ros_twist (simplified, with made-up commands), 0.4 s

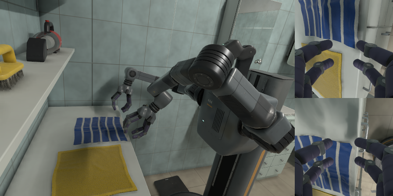R 488 -518 931, 28 10 -95, -96 0 -28, 43, tips 22 -31 176, 22 31 176, -22 33 176, -22 -33 176. L 473 -215 927, 61 -9 -79, -79 0 -62, 47, tips 22 34 176, 22 -32 176, -22 -31 176, -22 31 176. Camera 690 588 1445, -32 -88 -35, -95 30 11

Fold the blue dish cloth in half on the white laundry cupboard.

right_twist: {linear: {x: 0.086, y: 0.072, z: 0.051}, angular: {x: -0.09, y: 0.29, z: -0.02}}
right_gripper: {position: 0.045}
right_thumb: {thumb_x: 0.000, thumb_y: 0.000, thumb_z: 0.000}
right_index: {index_x: 0.000, index_y: 0.000, index_z: 0.000}
right_middle: {middle_x: 0.000, middle_y: 0.000, middle_z: 0.000}
right_ring: {ring_x: 0.000, ring_y: 0.003, ring_z: -0.002}
left_twist: {linear: {x: 0.097, y: -0.064, z: 0.055}, angular: {x: 0.11, y: 0.59, z: 0.04}}
left_gripper: {position: 0.046}
left_thumb: {thumb_x: 0.000, thumb_y: -0.002, thumb_z: -0.001}
left_index: {index_x: 0.000, index_y: 0.000, index_z: 0.000}
left_middle: {middle_x: 0.000, middle_y: 0.000, middle_z: 0.000}
left_ring: {ring_x: 0.000, ring_y: 0.000, ring_z: 0.000}
